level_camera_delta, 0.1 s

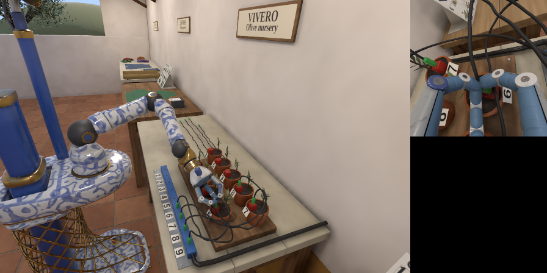R 63 557 583, 59 51 -63, -66 75 -2, 0, tips 0 -3 131, 10 4 131, -9 1 130. Base. Camera 680, 1 45 89, 100 -3 0

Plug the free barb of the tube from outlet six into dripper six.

R500512503500500501518t500522483i476488476m522492478 B500500500
